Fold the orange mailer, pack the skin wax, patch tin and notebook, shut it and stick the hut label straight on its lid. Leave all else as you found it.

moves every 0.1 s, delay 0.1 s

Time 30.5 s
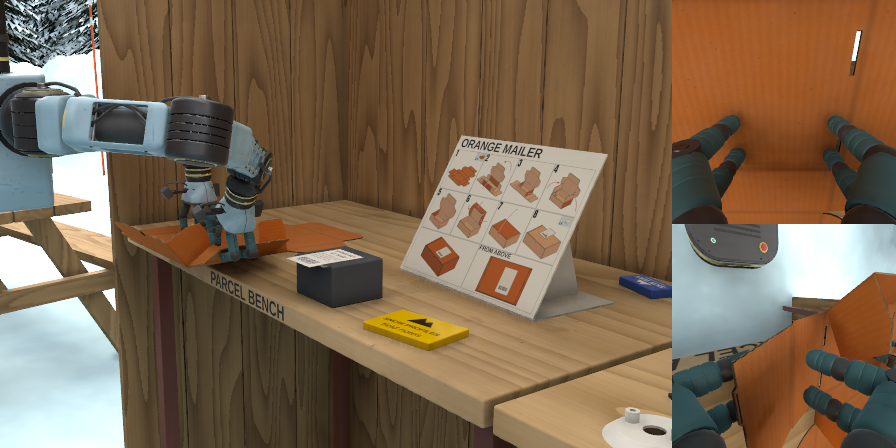C512 R443593645472587541451450571034t519475610i519525610m481525609r481475610e449527549 L419602713501600500443500583081t519548631i519451631m481452631r481548631e346535731

R480451540497500497500t499500500
R472457545494500496500 Lt500496501m500494499
R468467549491500494500
R466477552490500493500t500501500e502473570 Lm500498499
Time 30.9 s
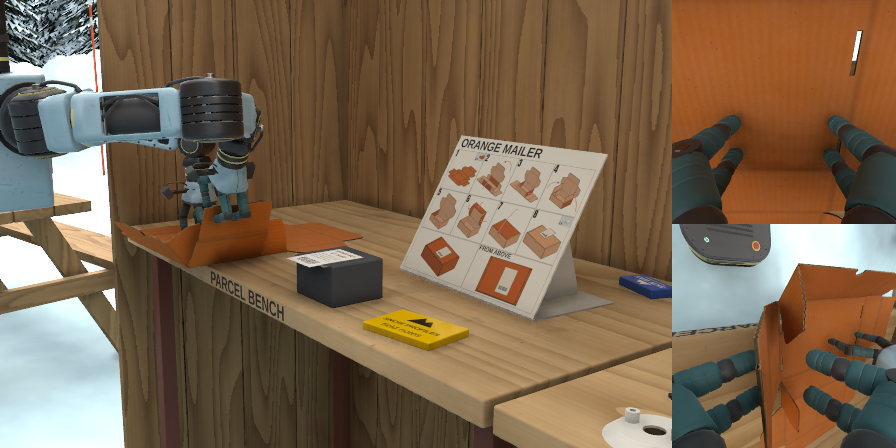C512 R437577658474589538450454573034t518475610i519525610m481525609r481475610e452519560 L419602713500600500444500583081t519549631i519452631m481449631r481549631e346536731

R466488550488500492500e496476573 Lm500502500r500499500
R469498545487500491500e490480571 Li500506500m500507501r500496500
R483502524492500494500e493490540 Lt500492500i500512500m500513501r500489500
R504501493502500501500e502502488 Lt500488500i500517500m500517501r500483500
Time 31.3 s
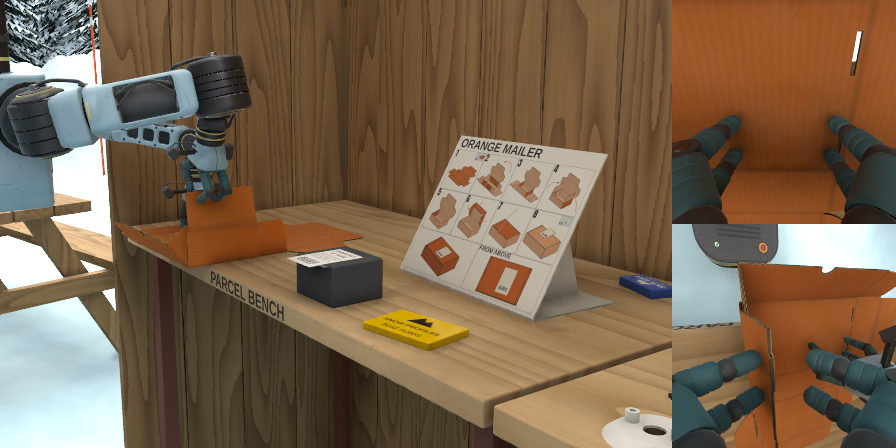C512 R427573674483595524446470579034t518475610i519525610m481525609r481475610e451511583 L419602713500600500443500582081t519549631i519452631m481450631r481549631e346536731

R524502464511500507500e508513442 Lt500491501i500513501m500514501r500486501
R537507444516500510500 Lt500495501i500507501m500510501r500491501
R542514437515500510500 Lt500498500i500502500m500504500r500497500
R542519437512500508500 Lt500499500i500499500m500501500r500499500
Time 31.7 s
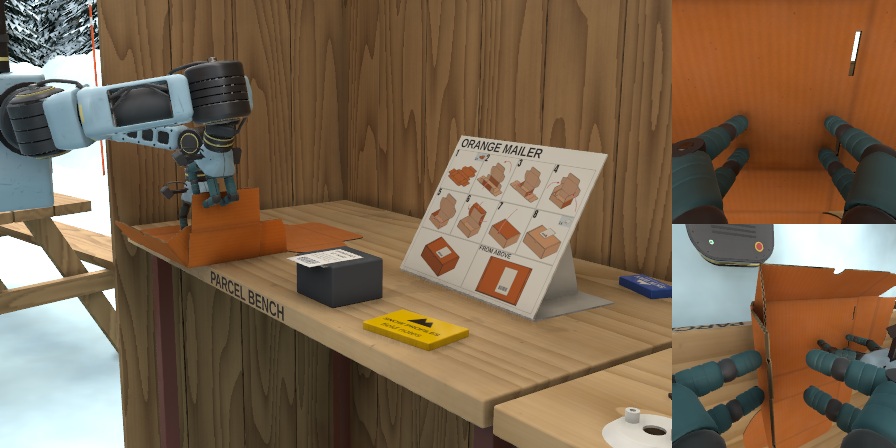C512 R434574664477591534448459575033t518475610i519525610m481525609r481475610e452514573 L419602713500600500443500582071t519546631i519459631m481457631r481544631e346536731

R539515443508500506500 Lt500499500i500497500m500499500r500499500
R533505451 Lt500500501i500495500m500498500r500500501
R524497464501500501500 Lm500497500r500501500
R514495480 Lt500501500
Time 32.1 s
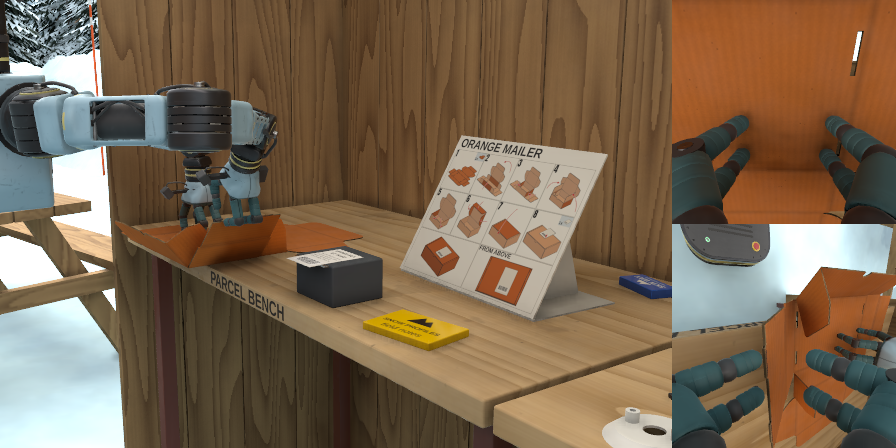C512 R446578645471585543452448570033t518475610i519525610m481525609r481475610e449522549 L419602713500600500443500582071t519547631i519459631m481457631r481545631e346536731

Li500494501m500496500r500502500
R501499499
R500500501499500500500
hold
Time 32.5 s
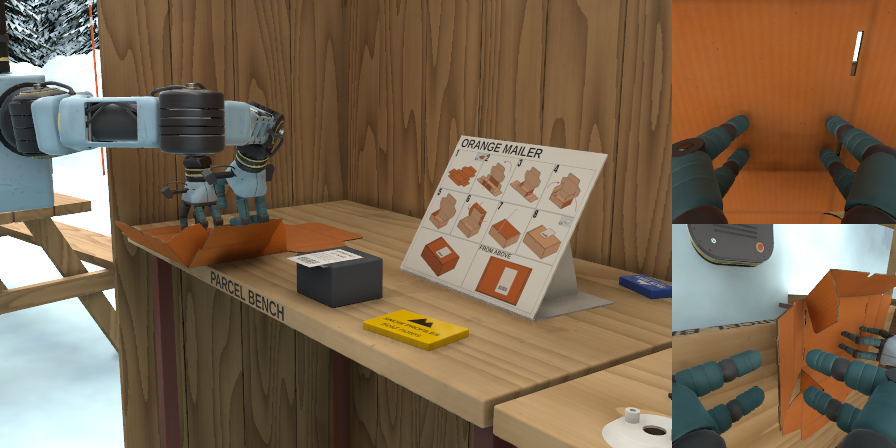C512 R449577642471586543451449571033t518475610i519525610m481525609r481475610e447522545 L419602713500600500443500582071t519547631i519460631m481456631r481545631e346536731

R500497501498500499500t500496503i500503503m500504503r500497503 Li500493500m500498500r500502500
R504485502493500495500t500485514i500517517m500517517r500483517e504487511
R506472505486500491500t500479520i500523521m500523521r500477521e507477521
R504463520479500486500
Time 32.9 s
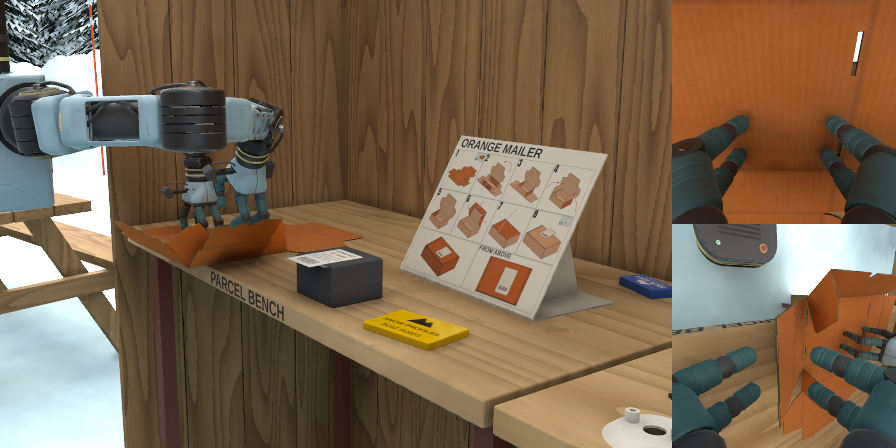C512 R449575642473588539450453573051t519466619i519533620m481534619r481466619e447522545 L419602713500600500443500582071t519547631i519460630m481454631r481545631e346536731

R497464539474500483500t500493507 L497508501
R487476561475500483500t500496502 L497496501i500493501
R476492576478500485500t500497501e497469613 L497481501
R467509581484500488500 L498459501
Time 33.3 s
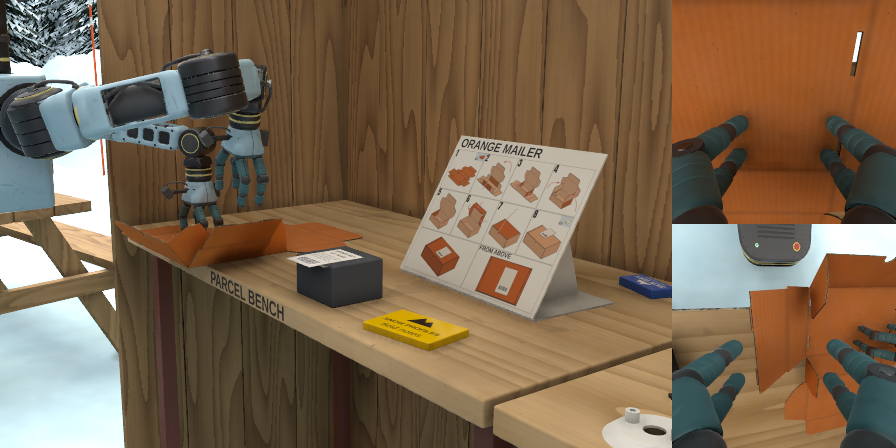C512 R449565654490599513444483581079t519453630i519548631m481548631r481451631e451510566 L419602713500600500443500582074t519547631i519457631m481453631r481546631e346536731

R460521578489500491500 L495440500500502499500t500501500i500496500m500498500r500503500
R458535569494500494500 L481440500500514500500r500502500
R460547559 L465450502501528500500
R471559541e479530551 L450469504502541500500e456486514
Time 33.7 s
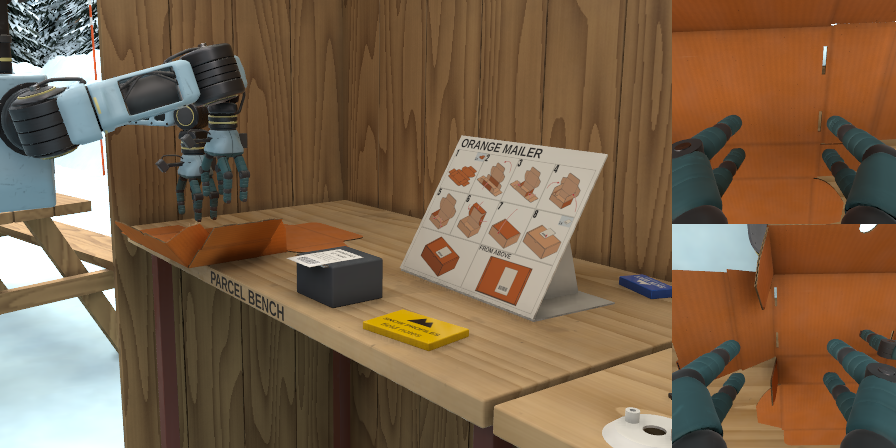C512 R437572679499600499443500582081t519451631i519548631m481548631r481451631e445507600 L416585714501600500450500586079t519548631i519452631m481452631r481548631e343530733

R482567524e487533531 L441483506502549500500e446490515
R492566510e493533518 L436494506502554501500e440495511
R497561502e497532510 L435498506502555501500e438497508
R499549499e498526505 L436506505502554501500
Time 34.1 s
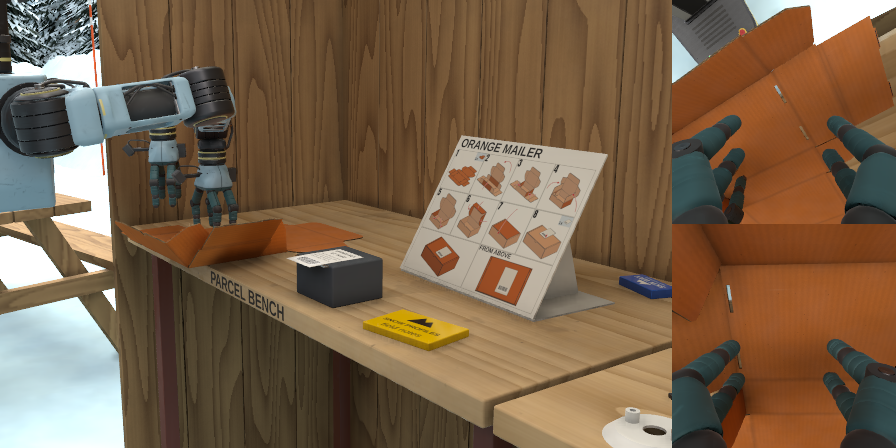C512 R431592688500600499443501582081t519451631i519548631m481548631r481451631e439517614 L398579716502600502501498600080t519548631i519452631m481452631r481548631e326526737

R500538498e498520504 L438514505501552501500
R499524498 L441526505501550501500
L444533504501547501500
Ri500501500m500501500 L452535504501540501500
